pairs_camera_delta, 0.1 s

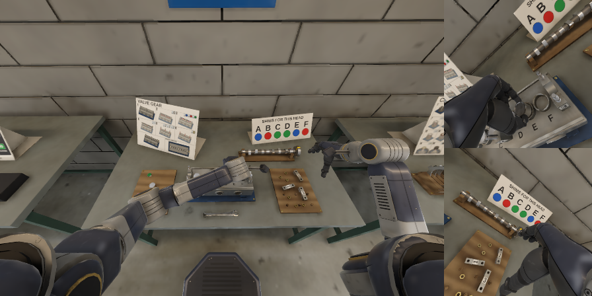R 390 57 606, 0 65 76, 0 -76 65, 96, tips 15 -12 123, 21 106 124, 4 106 125, -13 107 122, -28 104 102. L 58 121 706, -3 66 75, 2 75 -66, 15, tips 15 -26 124, 16 -65 125, 6 -45 63, -10 -43 56, -22 -42 51. Base. Head 0 49. Camera 742, 0 -66 -75

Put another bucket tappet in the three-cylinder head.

R: position x=+0 y=+0 z=+0 rotation rx=+0.0 ry=+0.0 rz=+0.0 | L: position x=+0 y=+6 z=+7 rotation rx=+0.1 ry=-0.3 rz=+0.3 grip=-14 thumb thumb_x=+1 thumb_y=-10 thumb_z=-3 index index_x=+1 index_y=+10 index_z=-3 middle middle_x=+0 middle_y=+1 middle_z=+0 ring ring_x=+0 ring_y=+0 ring_z=+0 little little_x=+0 little_y=+0 little_z=+0 | base forward=+0 left=+0 turn_left=+0.0
